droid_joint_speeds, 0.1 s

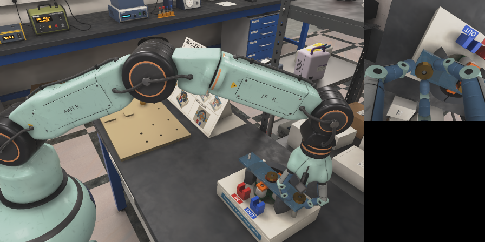R joints 53 55 50 5 71 -125, 404 -533 139, 0 0 -100, 32 95 0, 35, tips 0 -25 146, 22 13 147, -22 13 147. Torso joints 302. Base. Camera -112 -650 691, 58 58 -58, 70 -72 -3

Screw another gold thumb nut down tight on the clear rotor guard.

[0.00, -0.04, 0.08, 0.02, -0.06, -2.10, 0.83, 0.000, 0.020, 0.000, -0.020, -0.010, 0.000, 0.020, -0.010, 0.000, 0.000, 0.000, 0.000, 0.00]
